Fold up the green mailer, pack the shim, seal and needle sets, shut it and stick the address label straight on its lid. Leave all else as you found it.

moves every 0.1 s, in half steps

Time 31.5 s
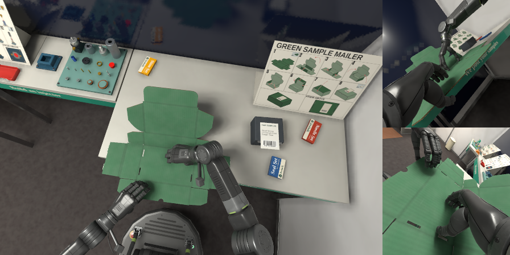C570 R489725289499600500401499515071t514505624i520594625m503587626r488588622l472589609e546679219 L452728256545575549449567446052t515486624i521420625m504418625r488420622l473418609e361699167

Rt500502500i501493500m500499500 Lt501483497i500509499m500506499l500499500
Ri501493500 Lt501486497
Rt501504500i501497500r500502500l500501500 Lt499509501i500496500m500499500r500501500l500501500
Rt502516499i500493500m501497499 Lt499517502i500492501m500496501r500499500l500500501
Rt503525498i500488500m501494499r500501500 Lt499519502l500499500
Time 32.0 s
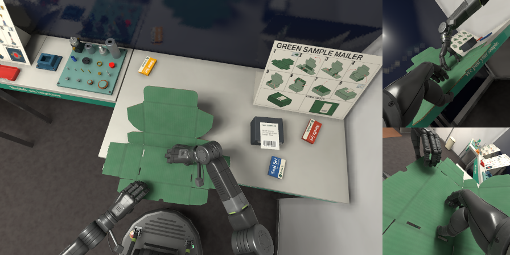C570 R489725288499600501401499515063t514509624i521587625m503587625r488588622l472590609e546679219 L452727256546574549449567446045t515482624i521423625m504422625r488420622l473418609e361698167

Rt502520498i500490500m501495499 Lt500507500r500499500l500499500
R501506498t501510499i500496500m500498500 Lt500499500
R504514495499502497500t500493501i500503500m500502500
R507522494498502495500t499482502i500508501m500505501
R508530492496500494500t499480502i500510501m500506501
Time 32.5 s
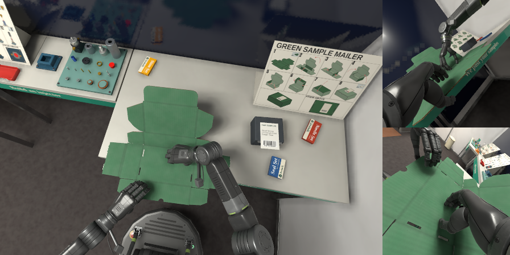C570 R489725288499600501401499516043t516523623i520579625m504584625r488589622l472590609e547679218 L452727256546574549449567446052t515487624i521420625m504420625r488419622l473417609e361698167

R508534491496500494500t499479501i501511501 L504500506t500502500i500498500m500498500r500498500l500498500
R508536492t500479500i501512500m500504500 L511500516
Rt500480499i502514500 L514486519t499500500i500499500m500499500r499500500l500501500
Rt500484499i502514500m500503501 L508460517t500499500m500501500r500501500l500501500
Ri502515500m500503501 L501438518t500496500i500502500m500501500r500506500l500505500
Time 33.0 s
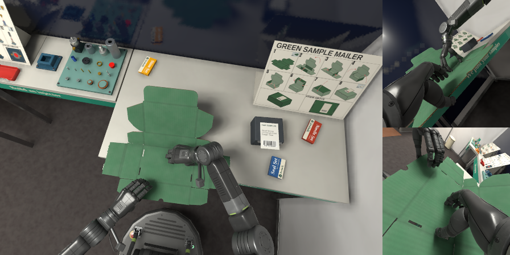C570 R490725288499600501401499516072t515499624i520582625m504589625r488589622l472590609e547679218 L454724258545575549449567446057t515490624i521418625m504418625r487418622l473417609e362699170

Rt500504500i502515499 L500432524t500488500i500505500m500502500l500505500
Rt500505501i501510500m499500500 L502438536t500478498i500509499m500504499
Rt500516501i501500500m499496500 L504446550t501471495i500512499m500506499
Rt501526501i500489500m500493500 L506458561t499501500i500496500m500499500r500496500l500496500
Rt502537499i500484500m500490500 L508472567
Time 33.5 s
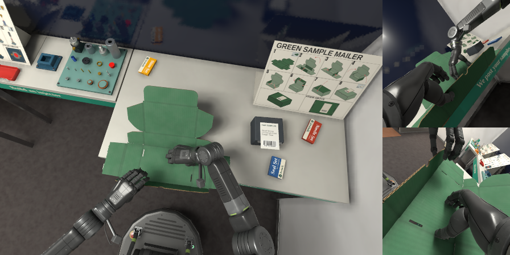C570 R490725288499600501401499516075t514498624i521586625m504589624r488589622l472590609e547679218 L454710268546575549449567446037t517478624i521428625m504423625r488423622l472421609e360700183

Rt502535499m500491500 L508490567t498511501
Rt502528498i500488500m500496500 L507510564t495505499
Rt502516498i500492500m500501500 L505522559t494503499
Rt501507499i500496500m500504500 L504528552t493501499
Rt501500500i500499501m500504501 L501522538
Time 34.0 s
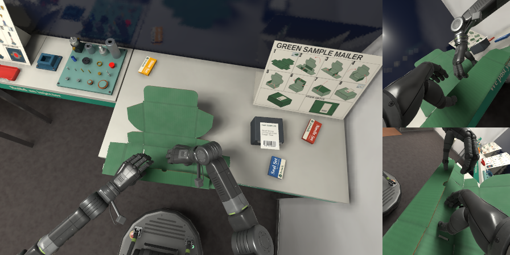C570 R490725288500600501401500516049t515518624i520583625m504582624r488589622l472590609e546679219 L457711282546575548449567445055t518490624i521420625m504420625r488419622l472418609e362701197

Rt500496501i500500501m500504501 L499512522t492498500
Rt500494501i501502501 L498502499
Rt500493500i502503500m500503500 L495488476t491498500
Rt500492500i502504500 L493480456t493498500
Rt500491500m500503500 L493484440
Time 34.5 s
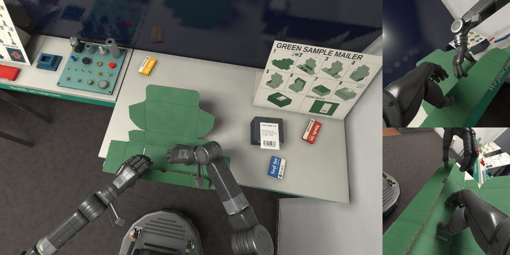C570 R490725288500600501401500516051t515517624i520582625m504584625r488589622l472590609e546679219 L456710279546575548449567445053t512488624i521420625m504420625r488419622l472417609e362701193

L493494436
Rt500491501i501505501 L492506438t500499500
L495510452t502499500
Rt500490501 L499506478t504500500
Lt504500500
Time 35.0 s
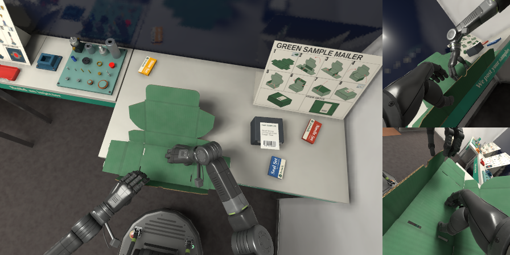C570 R489725288500600501401500516053t515517624i519582625m504586625r488589622l472590609e546679219 L454709264546574549449567446052t512486624i521420625m504420625r488419622l472417609e360700179

hold
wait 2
Rm500501500
L502502505
hold
hold
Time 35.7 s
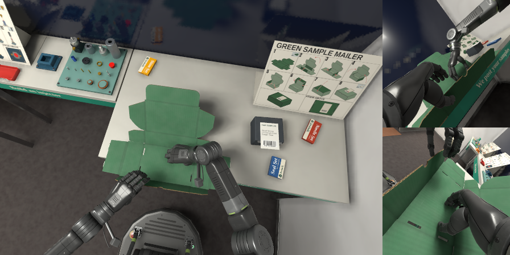C570 R489725288500600501401500516053t515516624i519582625m504587625r488589622l472590609e546679219 L454710264546574549449567446052t514486624i521420625m504420625r488419622l472417609e360700179

L503500503
hold
R508530491 L501498503
R511496490496502494500t500489500i502507500m500502500r500501500l500501500 L487490505493506506500
R514460489496504494500t500492500i502504500m500499500r500498500l501499500 L472482505487512514500
R507428490499510497500t500493500i501505500m500503501r500503500l501502499 L463476505485516520500
R504422486501518498500t500497500i500502500m500502500r500501500l500502499 L462476503483516519500
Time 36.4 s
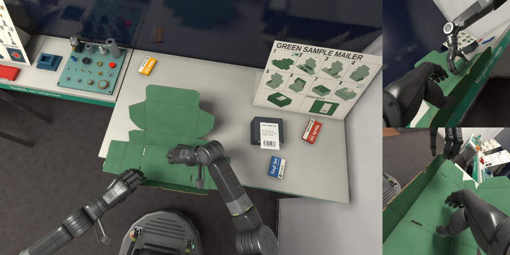C570 R491718286502600499402502520066t515506624i521588625m504588625r488588622l473588610e550677218 L449707265542581540440558445052t514487624i521420625m504420625r488419622l472417609e349693190

R501440478499526497500t500492500i500508500m500507500r500507500l499507498 L460476502483516519500
R500458474497534497500t500498500i500502500m500502500r500502500l499505498 L461478505486516518500
R499474471497536497500t500493500i500506500m500506500r500507500l500507497 L459482513486514518500
R499480473498538499500t500497500i500502500m500503500r500503500l499506498 L457486518485514520500
R499484473498538499500t500495500i500505500m500506500r500505500l499507497 L450494529485516520500
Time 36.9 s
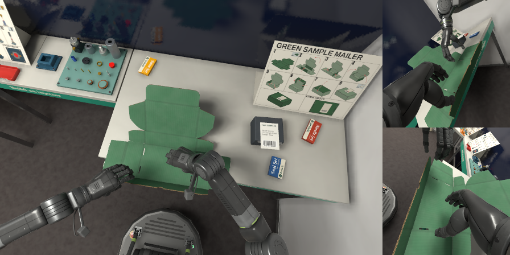C570 R491707280504600497413505548083t515498624i521595626m504595625r487596622l473593608e556676212 L437702267531592523424538448052t514487624i521420625m504420625r488419622l472417609e334672209

R497486472497536497500m500503500l499506497 L446500538486516518500
R497486472497536497500t500496500i500504500m500504500r500504500l499506497 L444506548488514517500
R499486473497538497500 L444512552491512516500t501499500i500501500
R498486475499538497500t500497500i500503500m500503500r500503500 L449516556493510510500t501500500
R498488475499536497500t500498500m500503500r500503500l500505498 L453520558497508503500t500498500i500502500m500502500r500502500l500501500
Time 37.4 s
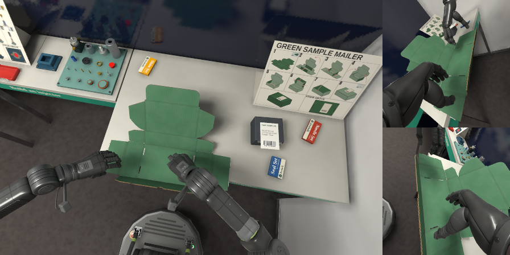C570 R490703274505600494432508573092t515493624i521600625m504600625r487600622l472597606e558678208 L423704278520597511414522455051t515486624i521420625m504420625r488419622l472417609e330659218

R498490475498536499500t500498500i500502500 L460526561502506495500t500494500i500502500m500501500
R497492477498538499500t500498500i500502500m500503500r500503500l500504498 L467530564506504487500t500498500m500502500l500502500
R496496479499538497500m500502500 L473532567511502481500t500494500i500503500r500502500l500502500
R495500481499536497500t500498499i500502499m500502500r500502500l500502499 L477534568512500477500t501486498i500508499m500505499r500504500l500504500
R496504483500536500500 L485532570511502479500t500499500i500503500m500503500r500503500
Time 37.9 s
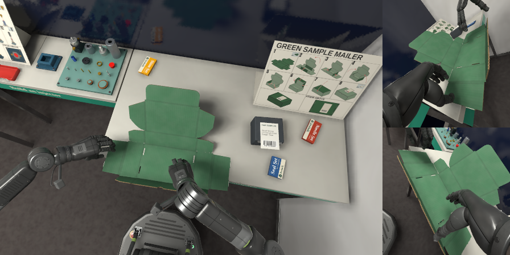C570 R489702267504600491464510593096t515489623i521604625m504604625r487605622l472603603e555682207 L413713298532593515416535460039t515478624i521425625m504423625r488423622l472420609e334666220

R496508483502538501500m500501500r500501500 L497526573511504481500t500493499i500505500m500503500r500504500l500504500
R496510485502536501500m500501500e481516498 L508516571509506484500t499505501i500500501r500502500l500502500
R497512488503536499500 L515512570507506490500t500498500i500501500r500504500l500504500
R496518489503536499500t500499500i500501500m500501500r500501500l500501499 L518510569506506492500t501487497i500507498m500504499
R497530492502534501500 L518510569504508491500t500499500i500503500m500504500r500504500l500504500
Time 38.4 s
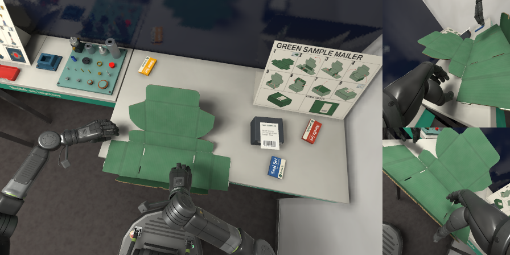C570 R488705264501600492498508600096t515489623i521605624m504606625r487606622l472603603e550687206 L416718317546587519420550467030t515473623i521430625m504426625r488428622l472426609e351678230

R498560504502522501500 L520508563505508489500m500504501
R503586514500510500500 L526506555506506492500t499504502i500501501m500503501r500504500l500504500
R506582516498502499500 L539506530505504493500t500503501i501500500m500501500
R505562513496500500500 L553502508503504493500t501492498i500505499m500502499r500504500l500504500
R503542508488500501500 L560500492502504495500t500498500i500502500m500502500r500502500l500502500
